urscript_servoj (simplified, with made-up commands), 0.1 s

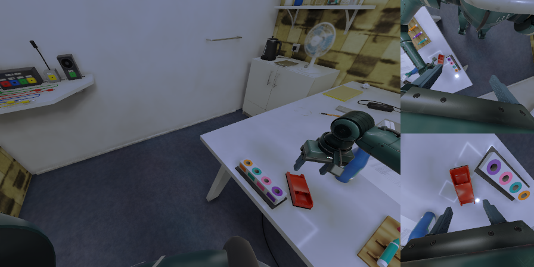R joints 60 49 -59 96 65 -92 40, 518 -276 132, 17 -1 -99, 1 100 -1, 70. L joints 156 0 -99 58 -26 115 -112, 287 -31 613, 0 0 -100, 0 100 0, 110. Torso joints 379. Base. Head 12 39. Camera 113 18 558, 76 16 -63, 21 -98 0
right: servoj([1.0549, 0.8537, -1.0341, 1.6705, 1.1351, -1.6054, 0.6983])
right: rq_move(92)
left: servoj([2.7235, 0.0034, -1.7346, 1.0153, -0.4604, 2.0109, -1.9575])
left: rq_move(0)
set_torso([0.379])
set_base([0.000, 0.000, 0.0000])
set_head([0.2095, 0.6813])

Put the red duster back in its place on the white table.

right: servoj([1.0710, 0.7941, -1.0515, 1.5330, 1.1820, -1.6603, 0.6385])
right: rq_move(41)
set_base([0.000, 0.000, -0.0001])
set_head([0.2065, 0.6794])
